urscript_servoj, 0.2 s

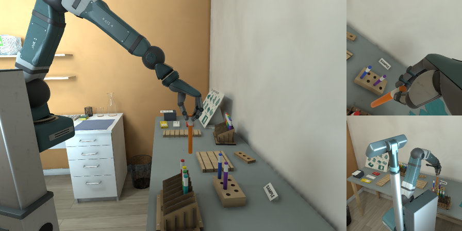R joints 78 20 110 12 0, 191 -552 336, 1 -2 -100, 20 -98 3, 7, tips 14 36 124, 24 57 126, 6 58 126. Torso joints 748. Base. Camera -522 -709 534, 92 28 -26, 29 -96 -2
servoj([1.3650, 0.3487, 1.9123, 0.2100, 0.0076])
rq_move(237)
set_thumb([0.014, 0.036, 0.124])
set_index([0.024, 0.057, 0.126])
set_middle([0.006, 0.058, 0.126])
set_torso([0.748])
set_base([0.000, 0.000, 0.0000])

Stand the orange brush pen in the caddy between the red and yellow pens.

servoj([1.3820, 0.3691, 2.0246, 0.0850, 0.0021])
rq_move(255)
set_thumb([0.017, 0.047, 0.120])
set_index([0.022, 0.051, 0.124])
set_middle([0.006, 0.053, 0.123])
set_base([0.000, 0.000, -0.0006])
